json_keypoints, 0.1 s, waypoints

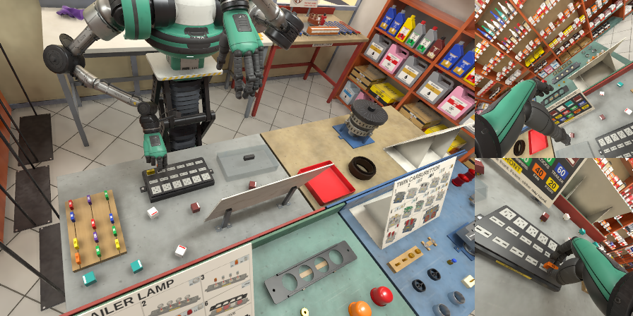R 311 -213 72, 4 -3 -100, 100 -4 4, 4, tips 14 37 125, 23 56 125, 6 56 125, -10 43 56, -22 42 51. L 491 -85 554, 0 0 -100, -100 0 0, 96, tips 15 12 123, 21 -106 124, 4 -106 125, -13 -107 122, -28 -104 102. Base. Camera 940 -365 871, -52 43 -74, 45 87 19
{"right": {"points": [305.4, -209.0, 191.7, 298.6, -212.3, 71.4, 322.4, -213.3, 72.4], "thumb": [14.0, 37.2, 124.6], "index": [23.4, 55.9, 124.9], "middle": [5.6, 56.2, 125.0], "ring": [-10.0, 43.1, 55.7], "little": [-21.9, 41.5, 50.7]}, "left": {"points": [490.8, -84.6, 674.4, 432.5, -84.7, 554.5, 548.5, -84.7, 554.2], "thumb": [15.1, 12.0, 123.1], "index": [21.1, -105.7, 124.2], "middle": [4.0, -106.2, 125.3], "ring": [-12.5, -106.9, 121.6], "little": [-28.1, -104.4, 102.2]}, "base": [0.0, 0.0, 0.000]}

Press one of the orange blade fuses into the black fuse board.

{"right": {"points": [303.5, -208.9, 193.2, 300.3, -212.6, 72.9, 320.2, -213.3, 74.0], "thumb": [15.8, 54.4, 118.6], "index": [21.4, 47.2, 121.3], "middle": [5.3, 47.6, 120.8], "ring": [-10.1, 43.4, 55.5], "little": [-21.3, 41.1, 51.0]}, "left": {"points": [490.7, -84.6, 674.6, 432.6, -84.6, 554.6, 548.6, -84.5, 554.5]}, "base": [-0.1, 0.0, 0.000]}
